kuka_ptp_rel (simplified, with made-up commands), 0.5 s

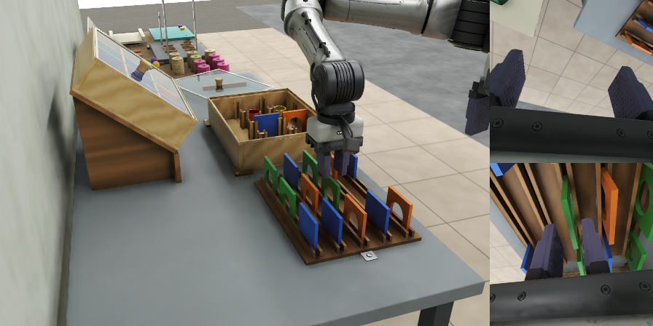R joints 102 48 -114 120 89 -73 -5, 444 -215 899, 0 -1 -100, 97 -26 0, 24. L joints 104 34 -85 114 106 -97 81, 436 107 1082, 0 0 -100, 0 -100 0, 94. Torso joints 267. Base. Camera 1001 388 1330, -45 -76 -46, -85 52 -2

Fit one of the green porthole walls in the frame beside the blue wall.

R: PTP_REL {A1 -2.21, A2 -0.10, A3 -0.67, A4 -0.13, A5 -2.77, A6 1.77, A7 0.21}
R: GRIP(0.0)
L: PTP_REL {A1 0.01, A2 0.06, A3 0.00, A4 0.03, A5 0.01, A6 -0.03, A7 -0.02}
